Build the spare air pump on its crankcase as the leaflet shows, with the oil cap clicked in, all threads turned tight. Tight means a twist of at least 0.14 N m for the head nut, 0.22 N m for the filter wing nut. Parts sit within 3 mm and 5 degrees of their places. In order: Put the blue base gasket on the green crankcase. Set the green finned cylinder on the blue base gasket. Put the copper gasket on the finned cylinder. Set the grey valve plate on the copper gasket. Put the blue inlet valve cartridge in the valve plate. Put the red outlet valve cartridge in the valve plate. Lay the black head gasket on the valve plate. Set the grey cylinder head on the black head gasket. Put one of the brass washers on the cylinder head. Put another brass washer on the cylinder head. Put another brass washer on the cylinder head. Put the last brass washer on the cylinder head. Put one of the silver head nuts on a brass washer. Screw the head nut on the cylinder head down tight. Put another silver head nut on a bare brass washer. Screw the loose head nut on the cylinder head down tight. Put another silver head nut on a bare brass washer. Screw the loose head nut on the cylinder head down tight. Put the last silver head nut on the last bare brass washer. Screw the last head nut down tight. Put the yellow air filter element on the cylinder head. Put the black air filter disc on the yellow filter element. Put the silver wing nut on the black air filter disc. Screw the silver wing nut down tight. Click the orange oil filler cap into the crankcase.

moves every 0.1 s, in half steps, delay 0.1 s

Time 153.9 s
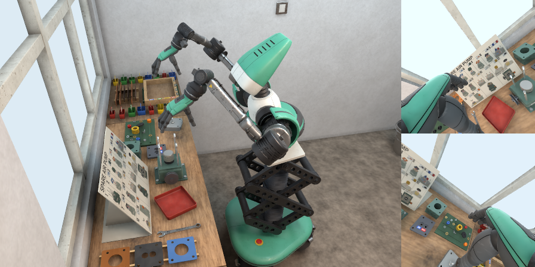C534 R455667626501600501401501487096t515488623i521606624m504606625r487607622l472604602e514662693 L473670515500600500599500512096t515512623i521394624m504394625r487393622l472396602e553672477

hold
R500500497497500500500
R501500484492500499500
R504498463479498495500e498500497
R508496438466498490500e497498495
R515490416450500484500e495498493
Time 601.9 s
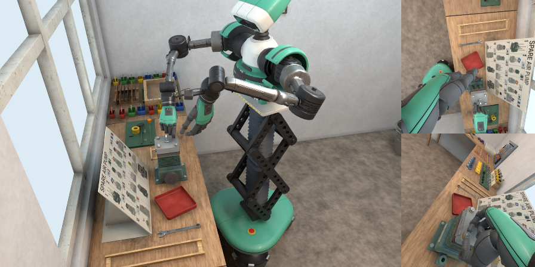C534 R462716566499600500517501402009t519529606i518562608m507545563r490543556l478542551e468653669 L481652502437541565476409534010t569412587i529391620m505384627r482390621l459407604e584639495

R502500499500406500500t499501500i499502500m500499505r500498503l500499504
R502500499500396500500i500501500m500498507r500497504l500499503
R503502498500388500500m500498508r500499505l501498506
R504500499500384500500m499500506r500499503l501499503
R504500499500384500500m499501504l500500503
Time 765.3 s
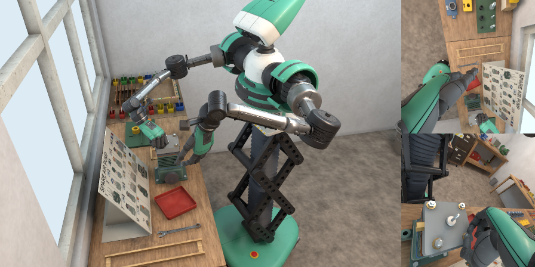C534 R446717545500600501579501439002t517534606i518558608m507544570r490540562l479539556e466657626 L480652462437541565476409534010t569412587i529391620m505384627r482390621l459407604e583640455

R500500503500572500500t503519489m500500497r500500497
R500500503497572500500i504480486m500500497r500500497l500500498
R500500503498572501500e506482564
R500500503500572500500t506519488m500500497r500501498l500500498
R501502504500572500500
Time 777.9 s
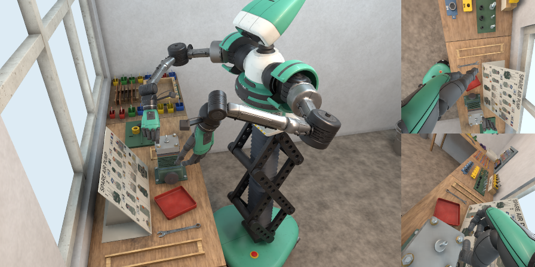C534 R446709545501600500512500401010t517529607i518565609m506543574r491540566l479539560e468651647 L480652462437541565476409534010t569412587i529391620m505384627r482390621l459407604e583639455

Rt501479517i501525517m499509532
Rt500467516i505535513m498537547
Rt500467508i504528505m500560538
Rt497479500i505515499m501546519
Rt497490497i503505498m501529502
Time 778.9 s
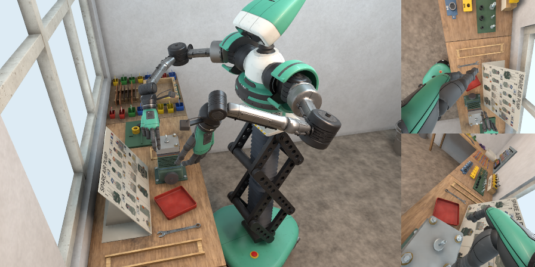C534 R443706547500600498509498400086t516497624i523597627m506598625r491540566l479539560e468651649 L480652461437541565476409534010t569412587i529391620m505384627r482390621l459407604e583639455

R427454539489518498500t499512500m500488500
R416460551489520498500t500510500i501493499m500488500e509490530
R415480564492522499500t500506500i501490500m500495500e511492534
R418500574493522500500i500494500m500495500
R424516580494522499500i500495500
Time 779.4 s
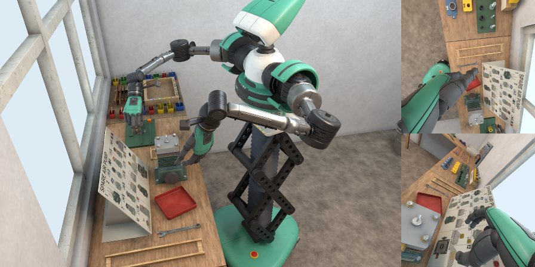C534 R424699559500600490493490401059t515511625i524585625m506585625r491540566l479539560e470649655 L480652462437541565476409534010t569412587i529391620m505384627r482390621l459407604e583639455

R432526584497522500500t500507499m500495499r500500499l500500499
R442534589500522500500t500500499m500499500r499500500l500501500
R450540593500522500500t500499500l500500501
R456544594502520499500l500500501e520508532
R463546594502518499500e518504529
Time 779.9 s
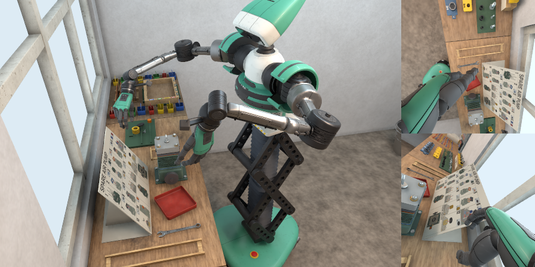C534 R407709585499599488471489405056t515511624i524582625m506582625r490540566l479539560e476653666 L480652462437541565476409534010t569412587i529391620m505384627r482390621l459407604e583640455

R470548594503518498500e521504530
R474552596504518499500e519508528
R479554595504516499500
R485558594506516498500
R486560592506516498500
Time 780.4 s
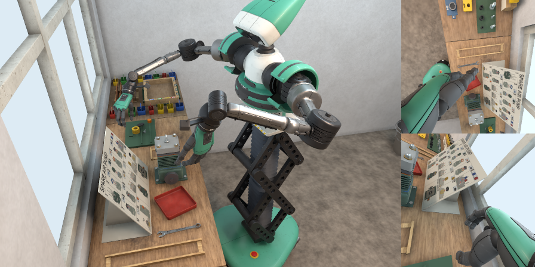C534 R400723611498600492456492410056t515511624i524582625m506582625r490540566l479539560e481656673 L480652462437541565476409534010t569412587i529391620m505384627r482390621l459407604e583639455

R492562591506514498500
R497564590506514498500
R500566588506514498500
R502568587506514498500
R502560577506512498500
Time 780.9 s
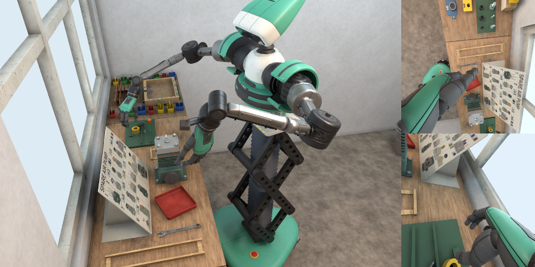C534 R399739633500600497446497416056t515511624i524582625m506582625r490540566l479539560e484659676 L480652462437541565476409534010t569412587i529391620m505384627r482390621l459407604e583639455

R501546560504508499500
R500530539503506500500
R501514516
Re497494500
hold
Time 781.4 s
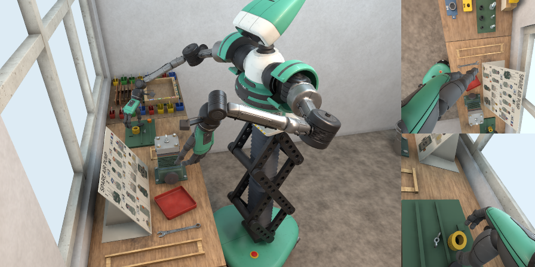C534 R400748644500600500441500420056t515511624i524582625m506582625r490540566l479539560e485663676 L480652462437541565476409534010t569412587i529391620m505384627r482390621l459407604e583639455

hold
R500500500
R500510500
R502528499
R505540497502500499500
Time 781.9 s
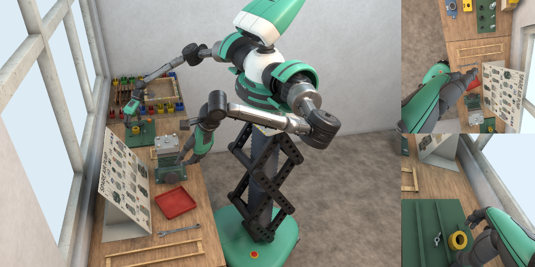C534 R400750644500600500441500419056t515511624i524582625m506582625r490540566l479539560e485664675 L480652462437541565476409534010t569412587i529391620m505384627r482390621l459407604e583639455

R502536499
R502524499
R500510500
hold
hold
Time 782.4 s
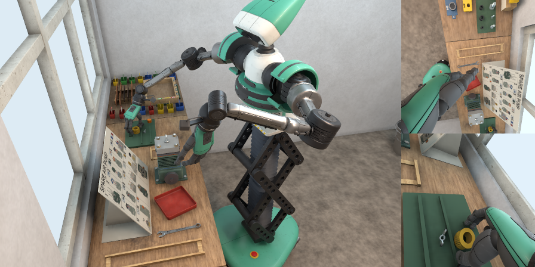C534 R400756644500600500441501420056t515511624i524582625m506582625r490540566l479539560e484667672 L480652462437541565476409534010t569412587i529391620m505384627r482390621l459407604e583639455

Rt500503500i500498500m500498500
Rt500508500i500492500m500492500
Rt500512500i500488500m500488500
Rt500502500i500499500m500499500
Rt501506499i499498499m500498499r500500498l500500498
Rt501510498i499496499m500496498r500500497l501500497
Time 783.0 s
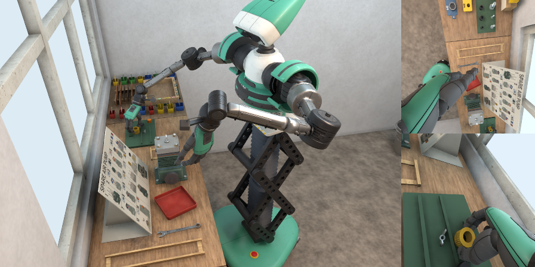C534 R400756644500600501441501420041t515519624i524575625m506575625r490540566l479539560e484667672 L480652462437541565476409534010t569412587i529391620m505384627r482390621l459407604e583639455

Rt501512498i499493499m500493498
Rr500500497l501501497
Rt500509498r500500497
R501496502i500495499l500500498
R500492500m500495499r500500497l500500498
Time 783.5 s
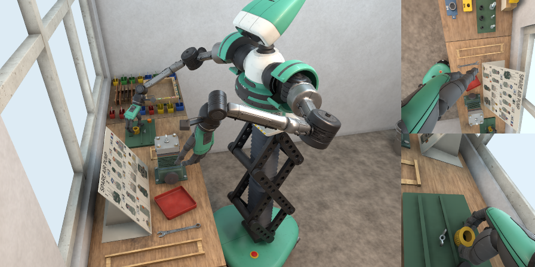C534 R400756644500600501441501420034t515523624i523572625m506572624r490540561l479540555e484667672 L480652462437541565476409534010t569412587i529391620m505384627r482390621l459407604e583639455

R500486500l500500498
R500480500
R500470500t501509499r500501497l500501498
R500464500
R500474500
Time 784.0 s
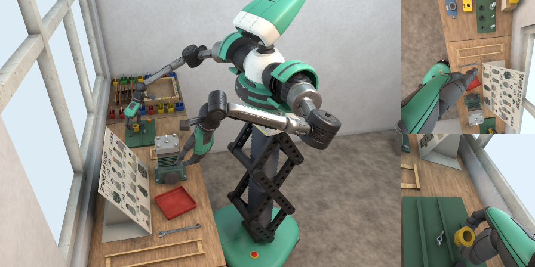C534 R400749644500600501441501420034t515523624i524572625m506572625r490541557l478541552e485663675 L480652462437541565476409534010t569412587i529391620m505384627r482390621l459407604e583639455

Rr500501499l500501499
hold
hold
R504474492500498500500r500502499
R509446484500496500500
R512420479500494500500
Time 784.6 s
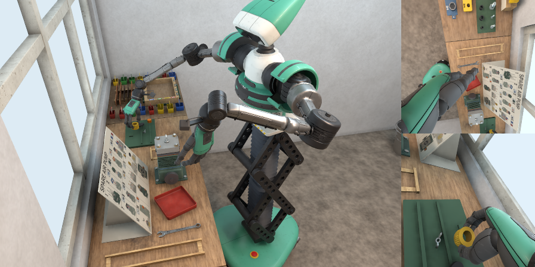C534 R400745643500600500441501419034t515523624i524572625m506572625r490543556l478542551e487660678 L480652462437541565476409534010t569412587i529391620m505384627r482390621l459407604e583639455

R516406477500492500500
R516398474500492500500
R518396473500494500500
R517398471499494498500
R518400470499492498500
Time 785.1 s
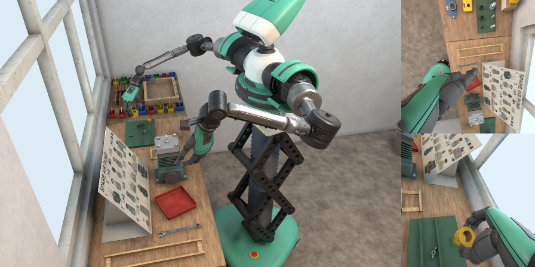C534 R404722637500600501446500416034t515523624i524572625m506572625r490543556l478542551e491652684 L480652462437541565476409534010t569412587i529391620m505384627r482390621l459407604e583639455

R526410457500488500500e507474510
R535424442500484500500
R545452428499482498500
R553478415499478498500
R555492408500476500500
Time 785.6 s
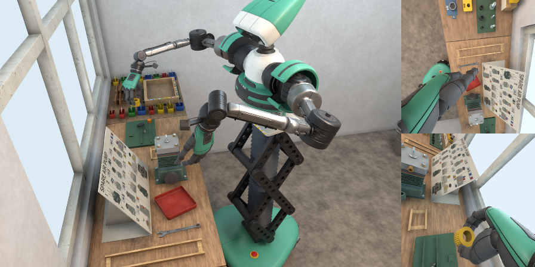C534 R414700621500600500458500409034t515523624i524572625m506572625r490543556l478542551e493647686 L480652462437541565476409534010t569412587i529391620m505384627r482390621l459407604e583640455

R556498410500476500500
R556500410499478498500
R558500408499478498500
R558500408500476500500
R558500408500476500500e468500468
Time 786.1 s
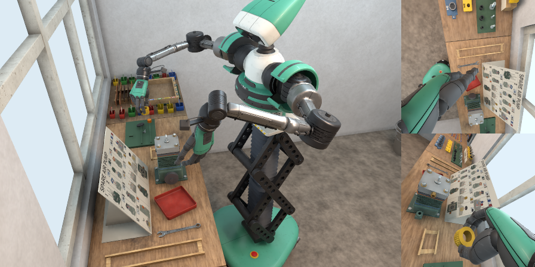C534 R427700599500600500477500403034t515523624i524572625m506572625r490543556l478542551e488648682 L480652462437541565476409534010t569412587i529391620m505384627r482390621l459407604e583640455

R558500408499478498500
R556498410499478498500
R555498411500478500500
R554498413498478501500
R552500417498478501500
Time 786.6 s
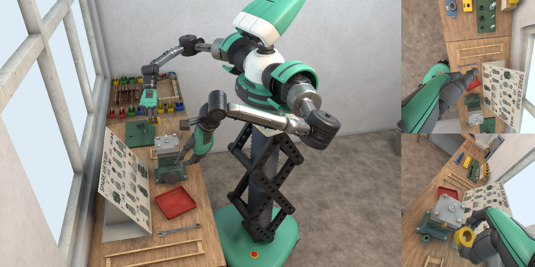C534 R443700574500600501498501400034t515523624i524572625m506572625r490543556l478542551e479649672 L480652462437541565476409534010t569412587i529391620m505384627r482390621l459407604e583640455

R550500424500480500500
R540500438499484498500
R528498453499488498500e484498467
R516500474
hold
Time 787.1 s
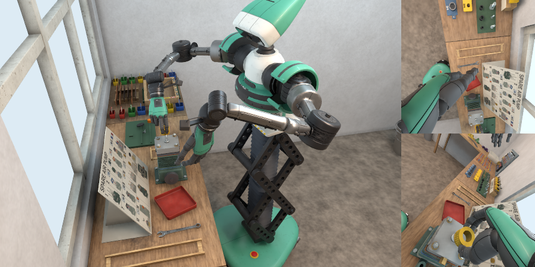C534 R454700556501600501515501401034t515523624i524572625m506572625r490543556l478542551e472651659 L480652461437541565476409534010t569412587i529391620m505384627r482390621l459407604e583640455

R501500502
R500498503498500501500
hold
R500502500
R500518500
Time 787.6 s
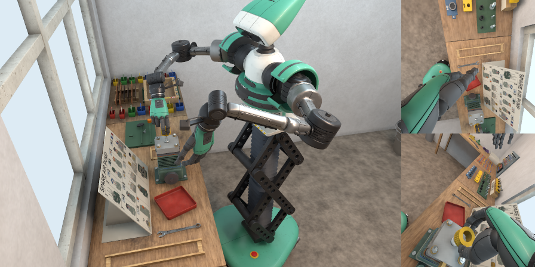C534 R455700555500600500515500401034t515523624i524572625m506572625r490543556l478542551e472651658 L480652462437541565476409534010t569412587i529391620m505384627r482390621l459407604e583639455

R498536501
R498542501
R501536502
R501524502
R500514500t501510498m500496500
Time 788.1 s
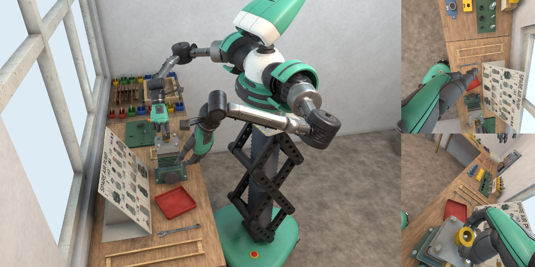C534 R455708555500600500515500401034t515523624i524572625m506572625r490543556l478542551e472654658 L480652462437541565476409534010t569412587i529391620m505384627r482390621l459407604e583639455

R500510500
R500508500
R500504500
hold
hold
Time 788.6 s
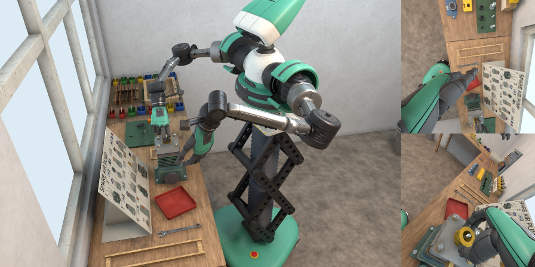C534 R454711555500600500515500401034t515523624i524572625m506572625r490543556l478542551e472655658 L480652462437541565476409534010t569412587i529391620m505384627r482390621l459407604e583639455

Rt501508499i499496500m500497499
Rt500503500i500498500m500499500
Rt500499500i500501500m500501500
Rt500499500m500501500
Rt500498500i500502500m500502500
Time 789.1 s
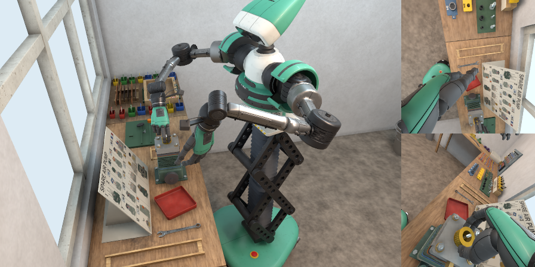C534 R455711555500600500515500401036t515522624i524573625m506573626r490543556l478542551e472655658 L480652462437541565476409534010t569412587i529391620m505384627r482390621l459407604e583639455

Rt500498500i500502500m500503500
Rt500494500i500505500m500505500r500499501l500500501
Rt500492500i500507500m500507500r500498504l501498503
Ri500505500r500499503l501497504
Rr500498506l500499504
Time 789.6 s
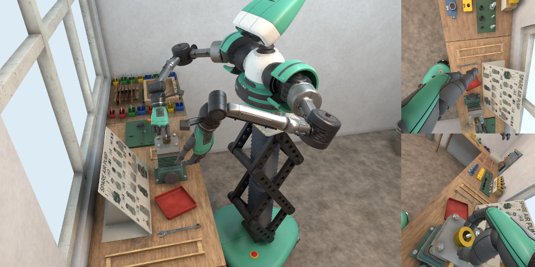C534 R455711555500600500515500401050t515515624i524579625m506580626r490542558l478541553e472655658 L480652462437541565476409534010t569412587i529391620m505384627r482390621l459407604e583639455

Ri500501500l500500503
Rr500500504l500500503
Rr500500503
R500490500
R500476500r500500502l501500501
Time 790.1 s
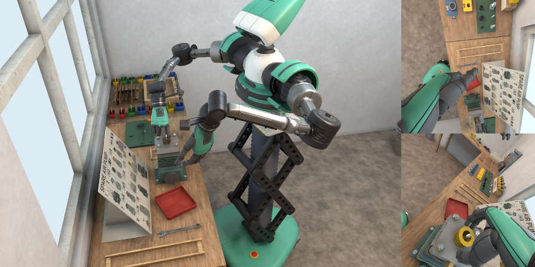C534 R455711555500600500515500401054t515513624i524581625m506581626r490541564l478539558e472655658 L480652462437541565476409534010t569412587i529391620m505384627r482390621l459407604e583639455

R501460502r500500501l501500501
R501450502
R500450500l500500501
R500462500
R500478500
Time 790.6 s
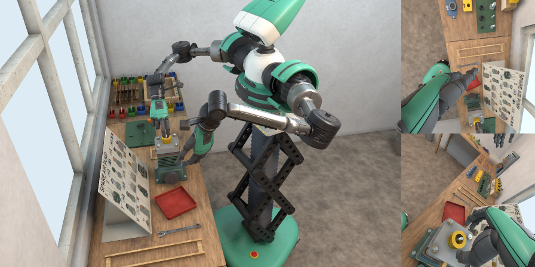C534 R455701555500600500515500401054t515513624i524581625m506581626r490540566l479539559e472652659 L480652462437541565476409534010t569412587i529391620m505384627r482390621l459407604e583639455

hold
hold
hold
R475498505498504501500t500499500i500501500m500501500e502494506
R448498512494510502500e503494508
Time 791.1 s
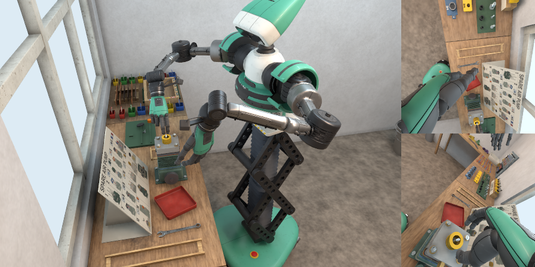C534 R454698555500600500515500401054t515513624i524581625m506581626r490540566l479539559e472651658 L480652462437541565476409534010t569412587i529391620m505384627r482390621l459407604e583639455

R422498520491516501500
R406500526490520502500
R402504534490522502500
R406510543490522502500
R410516553492522503500
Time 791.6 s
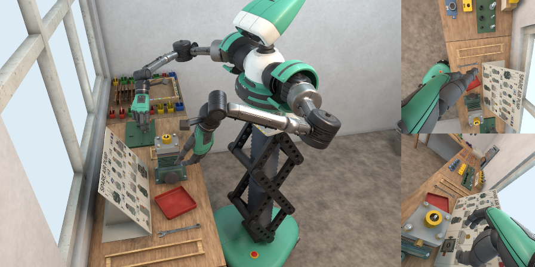C534 R429699563497600491496491401055t515512624i524582625m506582626r490540566l479539559e474652662 L480652462437541565476409534010t569412587i529391620m505384627r482390621l459407604e583639455

R416522561494524502500
R425526567494524499500e511504519
R431530572496522498500e511502519
R437536578499522498500
R445540582499522498500
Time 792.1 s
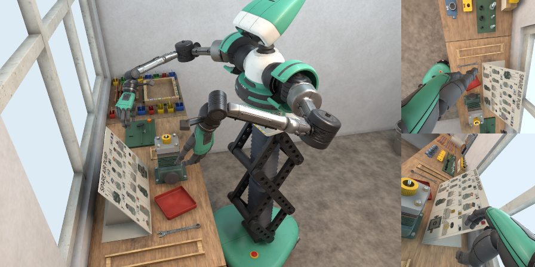C534 R410705579496599487478487403055t515512624i524582625m506582626r490540566l479539559e476654665 L480652462437541565476409534010t569412587i529391620m505384627r482390621l459407604e583639455

R453542584498522497500
R460544586499520496500
R467546589501520494500
R472548590501520494500
R481550591504520495500e513502518
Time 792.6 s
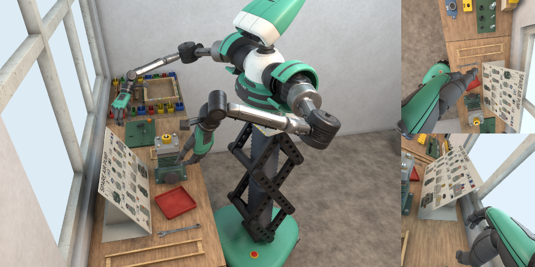C534 R399717602498599487459487410055t515512624i524582625m506582626r490540566l479539559e479658670 L480652462437541565476409534010t569412587i529391620m505384627r482390621l459407604e583640455

R487550590504518495500
R491550592503518493500
R498554592501518492500
R502552591503518493500
R510552591503518493500
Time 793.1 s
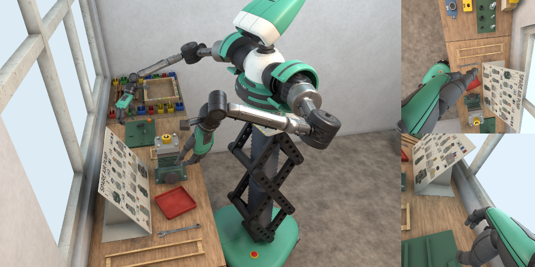C534 R397731627502599489443492418055t515512624i524582625m506582626r490540566l479539559e483660674 L480652462437541565476409534010t569412587i529391620m505384627r482390621l459407604e583639455

R514552590504518492500
R518550590504516492500
R522550587503516491500
R521548583503516491500
R517538566503512493500
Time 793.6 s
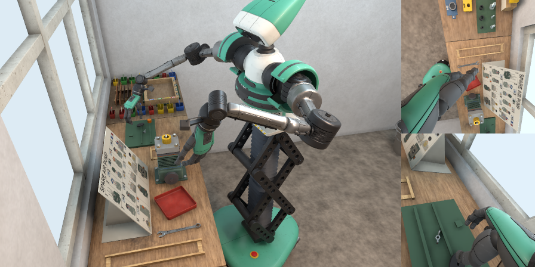C534 R402746654509599492429500429055t515512624i524582625m506582626r490540566l479539559e488664678 L480652462437541565476409534010t569412587i529391620m505384627r482390621l459407604e583639455

R511526548502508496500
R507514524
hold
hold
hold
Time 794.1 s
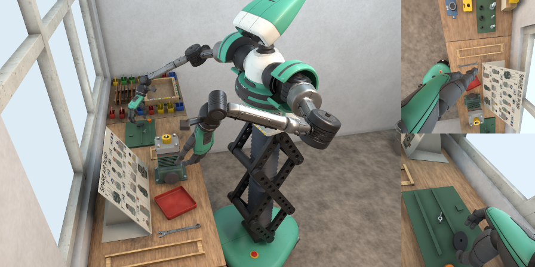C534 R404750660510599492427502432055t515512624i524582625m506582626r490540566l479539559e489665679 L480652462437541565476409534010t569412587i529391620m505384627r482390621l459407604e583639455

hold
hold
Re504510499
R500500500e510520500
R501502502500502500500e513524501
Re512524499
